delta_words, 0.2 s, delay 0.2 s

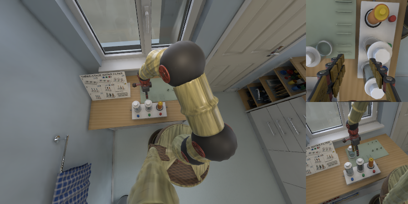R -56 816 390, 0 100 -1, 18 -1 -98, 56. Camera 1065, 0 93 36, 100 0 0

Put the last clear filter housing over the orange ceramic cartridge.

R left 10 down 5 away 44 ccw 32 open 3
